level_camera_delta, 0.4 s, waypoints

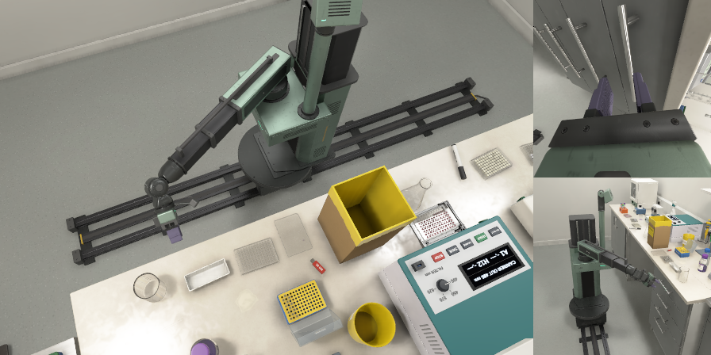R -291 1209 350, 31 59 -75, 22 -81 -54, 34. Base. Camera 1418, 1 90 43, 100 -2 0

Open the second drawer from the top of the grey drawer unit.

R500605500498500499500
